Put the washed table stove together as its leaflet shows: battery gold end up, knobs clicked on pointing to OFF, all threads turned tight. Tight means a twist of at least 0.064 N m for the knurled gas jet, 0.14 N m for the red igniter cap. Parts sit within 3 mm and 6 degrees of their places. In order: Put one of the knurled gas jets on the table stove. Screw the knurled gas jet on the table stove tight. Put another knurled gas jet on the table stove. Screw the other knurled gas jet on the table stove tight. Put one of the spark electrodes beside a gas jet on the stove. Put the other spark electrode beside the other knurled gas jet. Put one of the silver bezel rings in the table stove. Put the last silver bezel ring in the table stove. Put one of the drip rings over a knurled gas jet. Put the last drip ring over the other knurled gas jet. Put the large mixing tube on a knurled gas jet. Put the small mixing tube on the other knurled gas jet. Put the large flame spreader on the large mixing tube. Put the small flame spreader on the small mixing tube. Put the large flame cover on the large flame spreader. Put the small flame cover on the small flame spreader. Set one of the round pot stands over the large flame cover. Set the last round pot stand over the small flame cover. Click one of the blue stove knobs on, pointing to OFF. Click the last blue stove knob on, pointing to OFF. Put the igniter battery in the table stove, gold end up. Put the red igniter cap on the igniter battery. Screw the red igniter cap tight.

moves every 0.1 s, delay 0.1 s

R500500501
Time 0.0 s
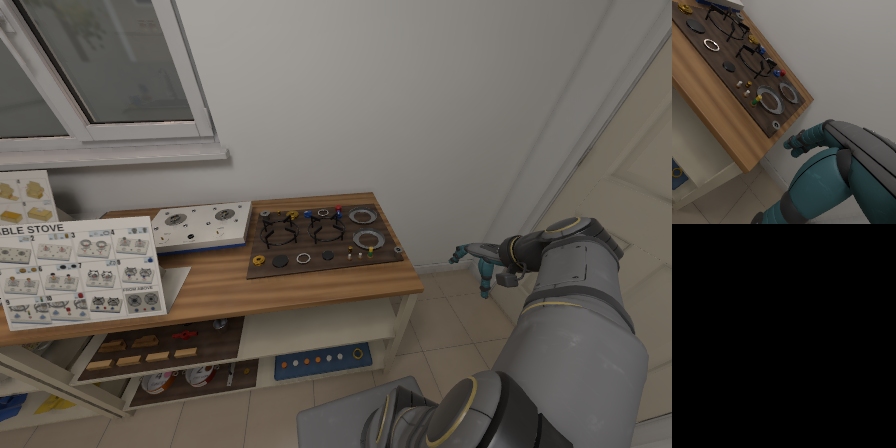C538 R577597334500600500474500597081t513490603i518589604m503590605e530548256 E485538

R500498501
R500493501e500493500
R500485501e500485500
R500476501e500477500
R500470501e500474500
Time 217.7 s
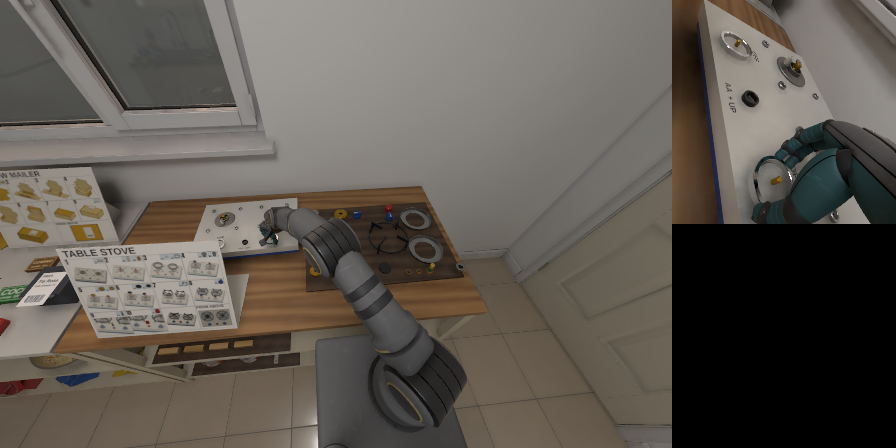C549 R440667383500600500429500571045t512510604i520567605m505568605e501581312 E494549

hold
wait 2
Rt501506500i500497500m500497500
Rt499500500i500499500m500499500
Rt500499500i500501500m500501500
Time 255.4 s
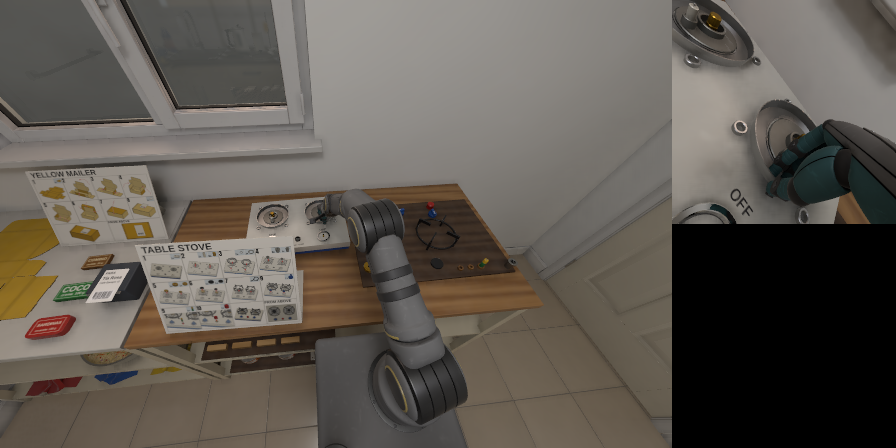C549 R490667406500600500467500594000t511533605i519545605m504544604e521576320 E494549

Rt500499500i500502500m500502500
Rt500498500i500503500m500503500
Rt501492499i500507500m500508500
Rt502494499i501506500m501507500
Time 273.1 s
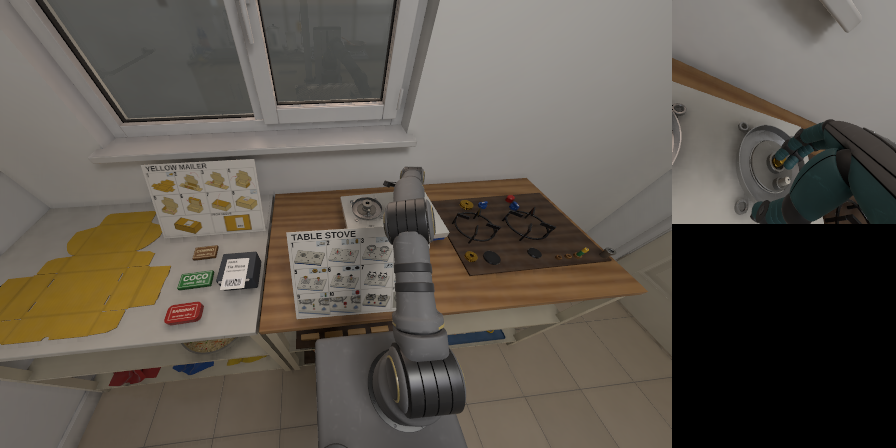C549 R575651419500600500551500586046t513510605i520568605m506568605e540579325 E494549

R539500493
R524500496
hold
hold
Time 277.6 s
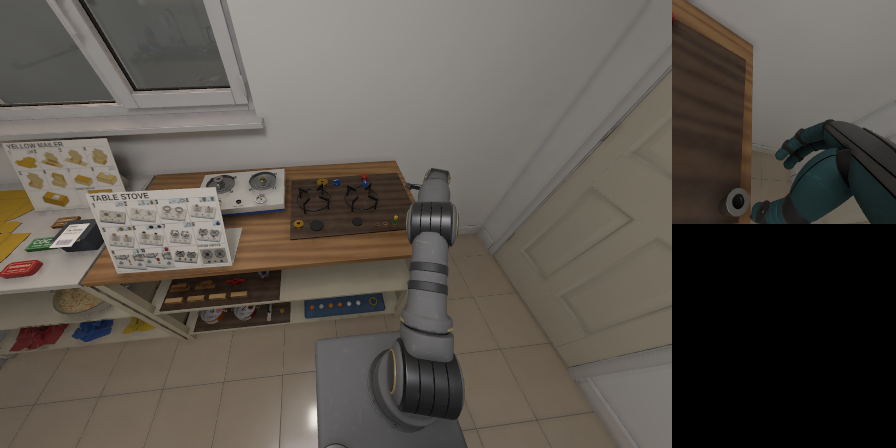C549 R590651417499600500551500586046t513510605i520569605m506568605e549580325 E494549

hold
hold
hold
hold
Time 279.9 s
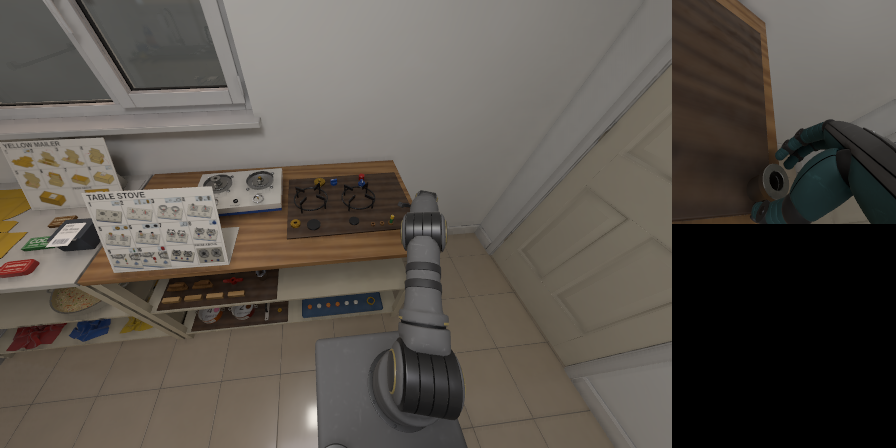C549 R589674417500600500551500586045t513511605i520568605m506568605e550591329 E494549

Rt500504500i500495500m500495500
Rt500504500i500495500m500495500
Rt500504500i500495500m500495500
Rt500504500i500495500m500495500
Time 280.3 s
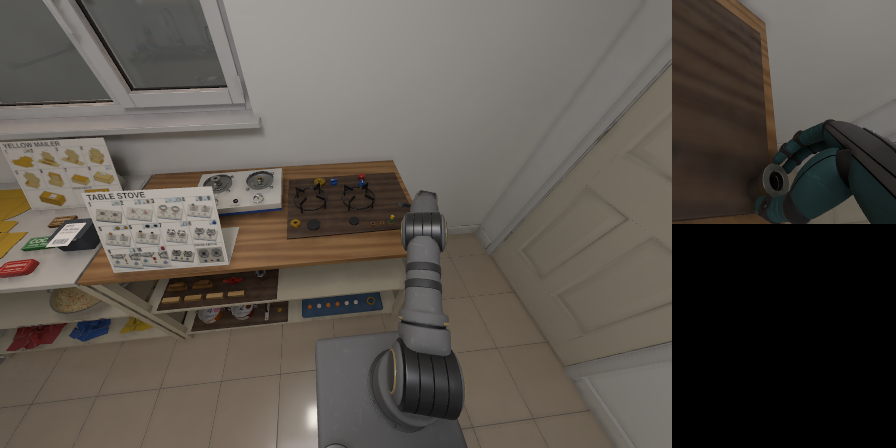C549 R589674417500600500551500586032t513516605i520561605m506561605e550591329 E494549

Rt500505500i500495500m500495500
Rt499500500i500495500m500501500
Rt500509498i499496499m500496498
Rt501519495i499493498m499492497
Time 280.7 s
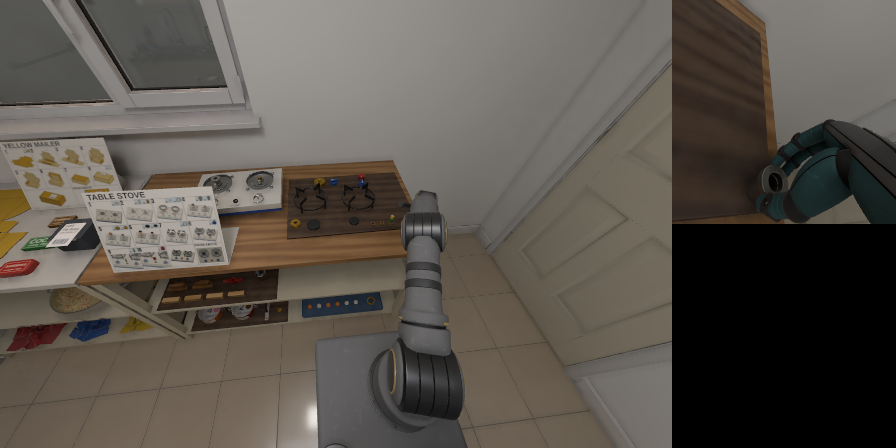C549 R589674417500600500551500586028t513517605i520557606m506558606e550591329 E494549

Rt503526491i498490496m499488495
Rt503525492i499489496m499489496
Ri498487496m500487496
hold
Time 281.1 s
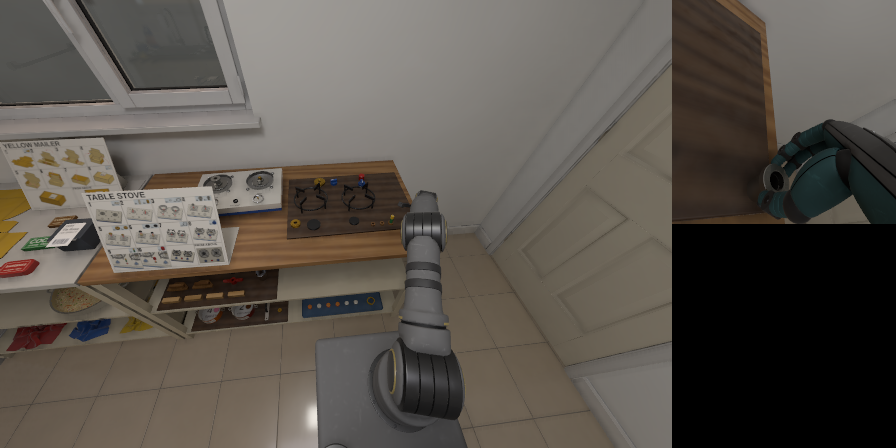C549 R589674417500600500551500586024t513520604i520557605m505557605e550591329 E494549

Rt502524492
hold
hold
R500489500
R500477500
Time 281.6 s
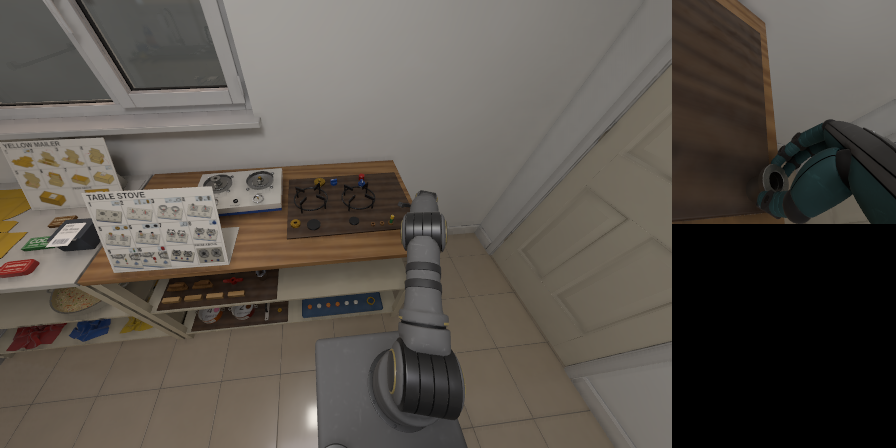C549 R589674417500600500551500586024t513520604i520557605m505557605e550591329 E494549

R498459501
R493447501
R483441503
R472444505
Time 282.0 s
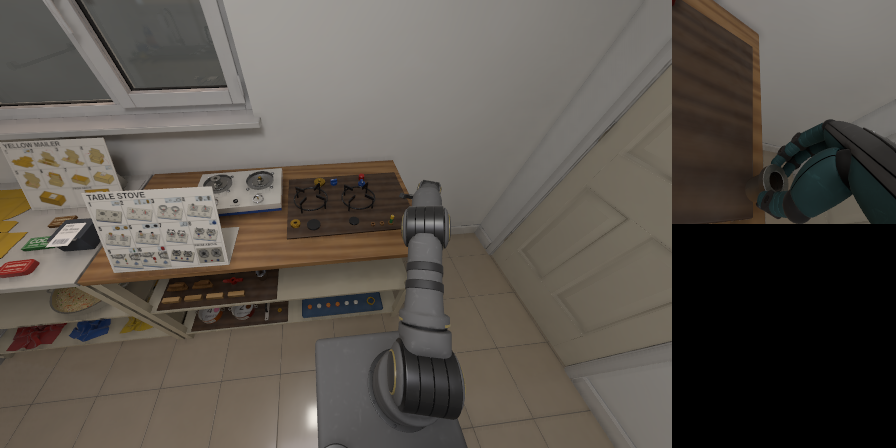C549 R587660418500600501550500586024t513520604i520557605m505557606e549585327 E494549

R458456507
R448468509
R440481511
R437491512
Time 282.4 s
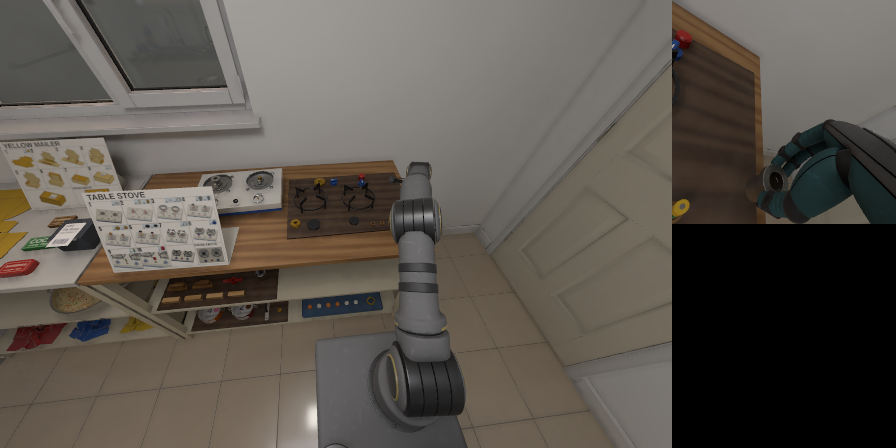C549 R573646420500600500551500586024t513520604i520557605m505557606e541577324 E494549

R436497512
R436499511
R438500511
R443499510
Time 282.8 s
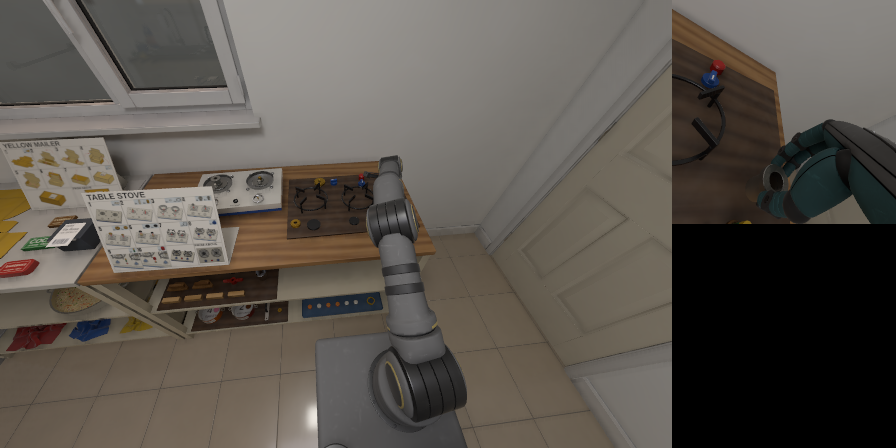C549 R552644424500600500551500586024t513520604i520557605m505557606e530579324 E494549

R456500508
R470500505
R484500503500500500500
Rt501524492
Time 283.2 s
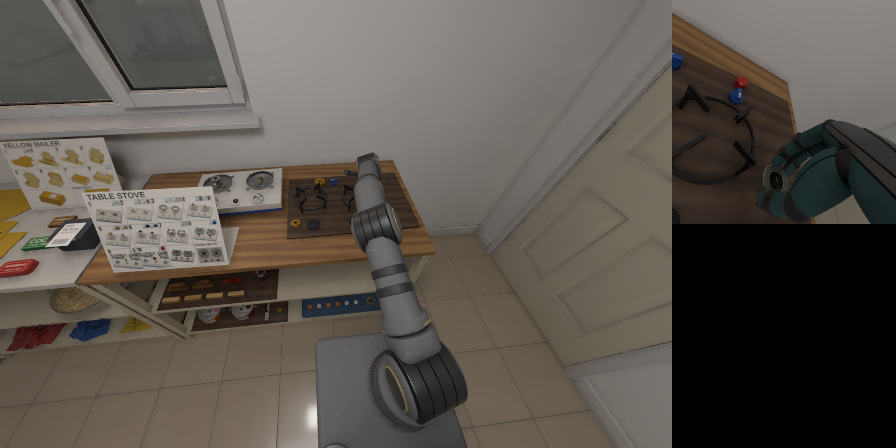C549 R538644426500600500551500586024t513520604i520557605m505557606e523583325 E494549

hold
hold
hold
hold
R501499500
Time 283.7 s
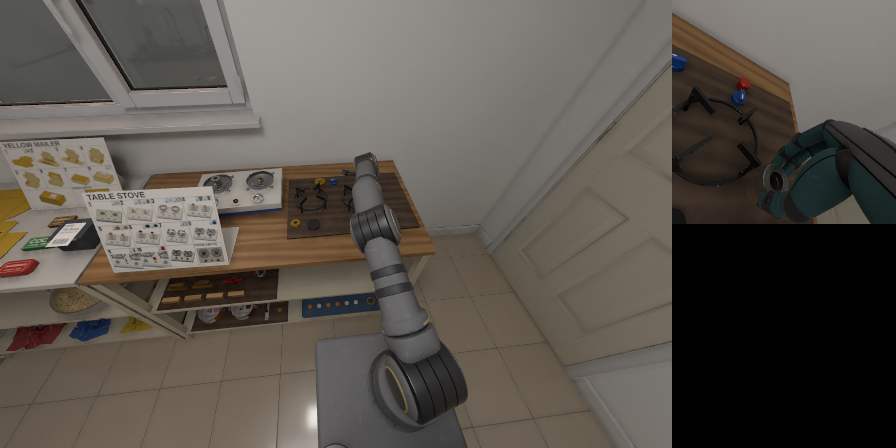C549 R536645427500600500551500586024t513520604i520557605m505557606e523584325 E494549

R502499500
hold
hold
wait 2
B502503500
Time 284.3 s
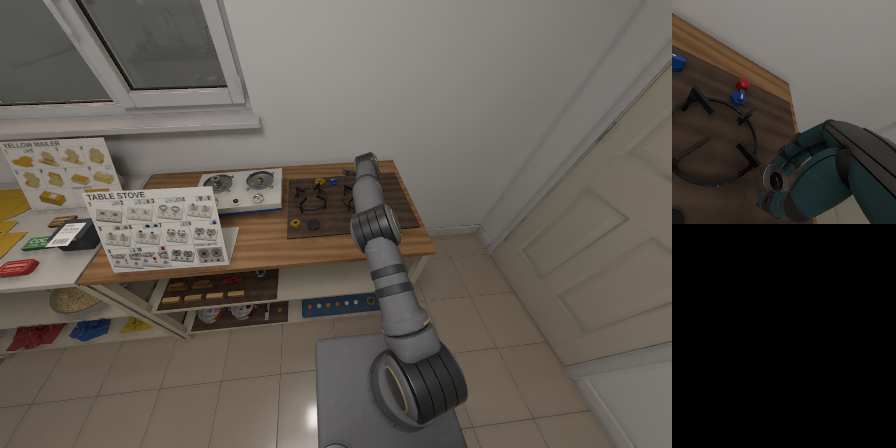C549 R536645427500600500551500586024t513520604i520557605m505557606e523584325 E494549

B505510500
B509518500
B513526500
B516533500
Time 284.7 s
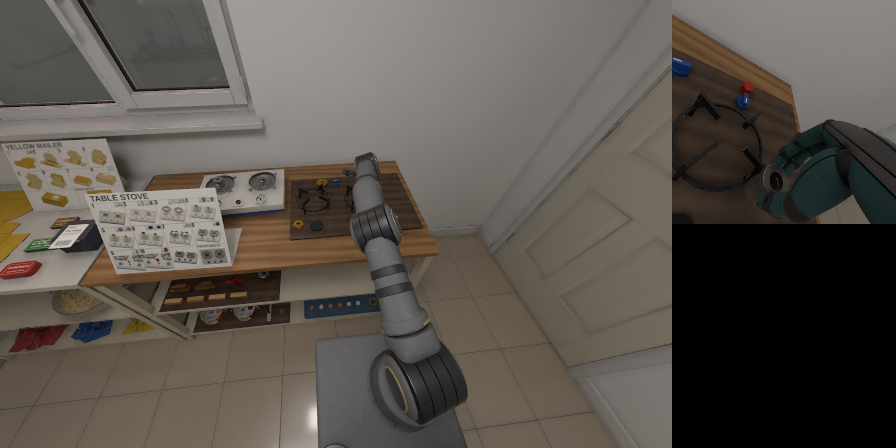C549 R536644427500600500551500586024t513520604i520557605m505557606e524584325 E494549

B520541500
B523547501
B526552501
B528557501
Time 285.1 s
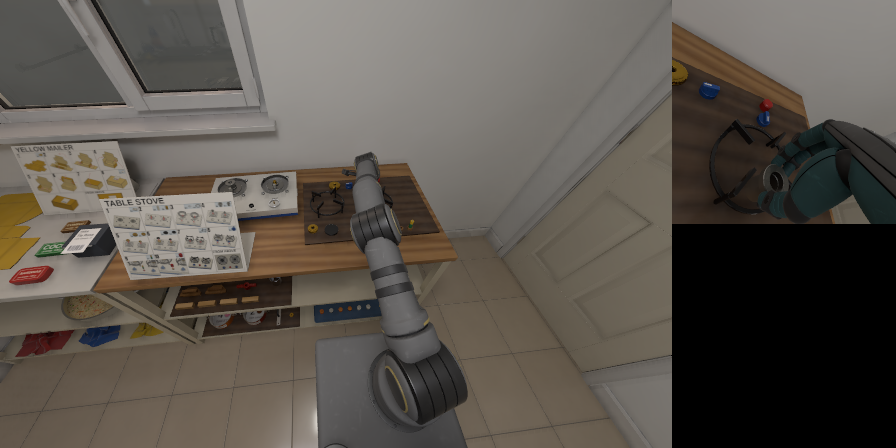C549 R536645427500600500551500586024t513520604i520557605m505557606e525584325 E494549

B530562500
B532565500
B533567500
B534569501
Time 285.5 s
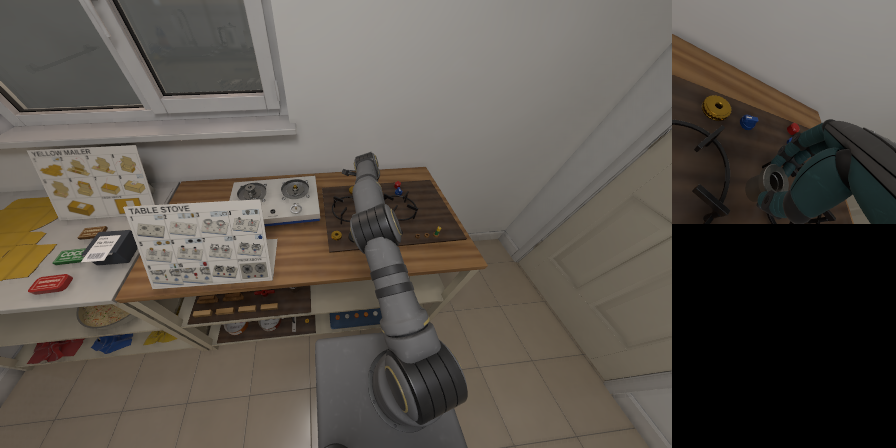C549 R536644427500600500551500586024t513520604i520557605m505557606e526584324 E494549

B534570501
B535570501
B534569500
B533566500
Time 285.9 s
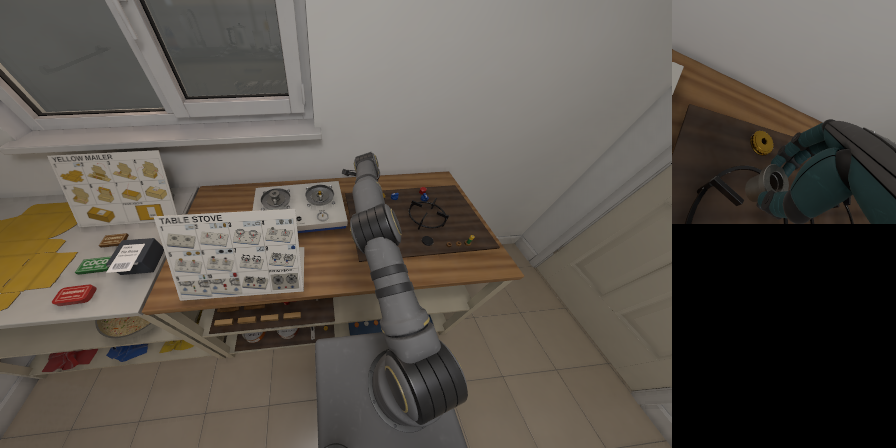C549 R536644427500600500551500586024t513520604i520557605m505557606e526584324 E494549

B531563500
B529559501
B527555501
R501499499 B525550500
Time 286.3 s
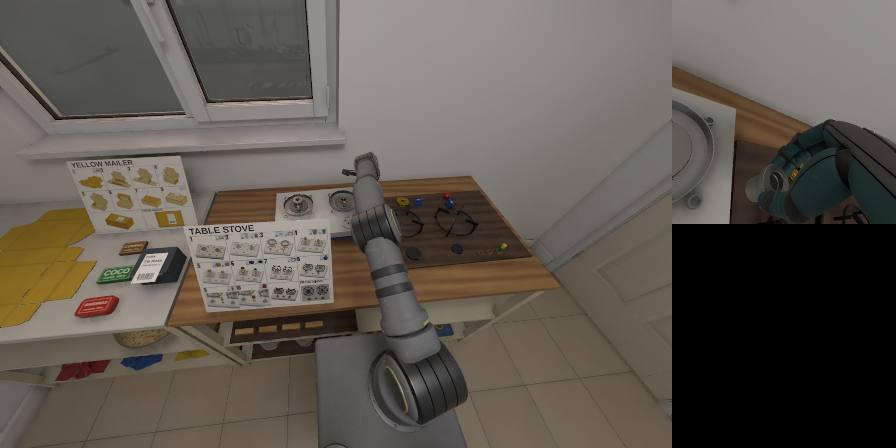C549 R537645427500600500551500586024t513520604i520557605m505557606e523584325 E494549

B522544500
B518537500
B514530501
B511523500
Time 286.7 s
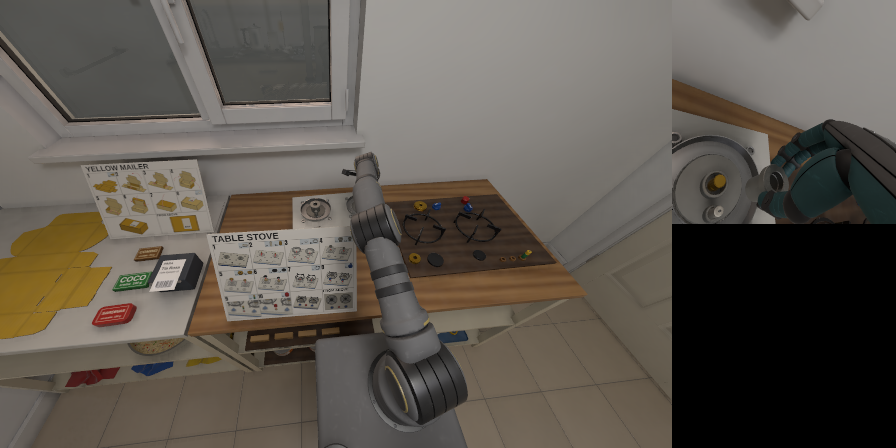C549 R537645427500600500551500586024t513520604i520557605m505557606e523584325 E494549

B507515500
hold
hold
hold
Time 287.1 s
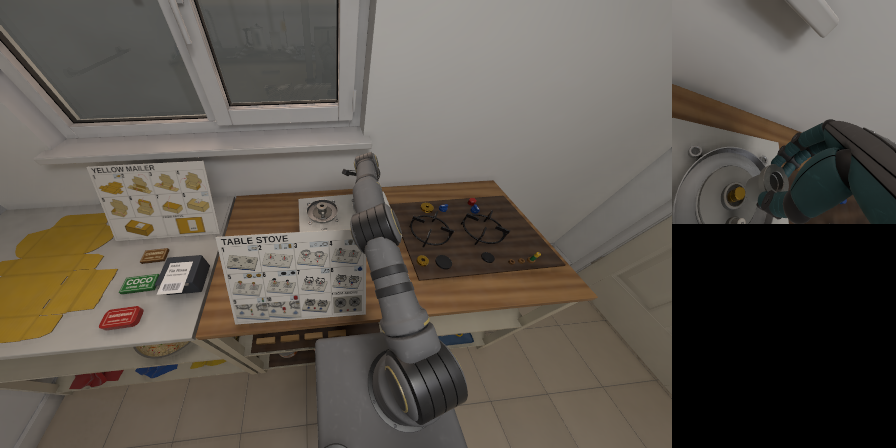C549 R537645427500600500551500586024t513520604i520557605m505557606e523584325 E494549

hold
hold
R500509502499500498500
R500518504498500496500
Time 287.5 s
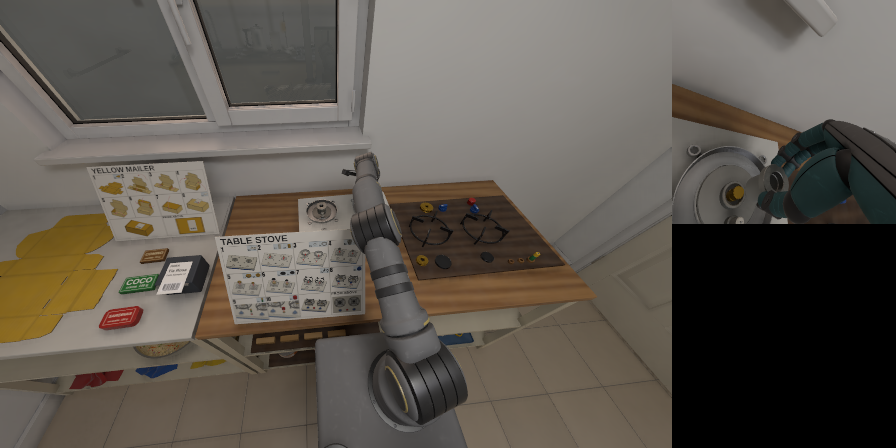C549 R536645427500600500551500586024t513520604i520557605m505557606e523584325 E494549

R500524505497500496500
R501522504
R501514502
hold
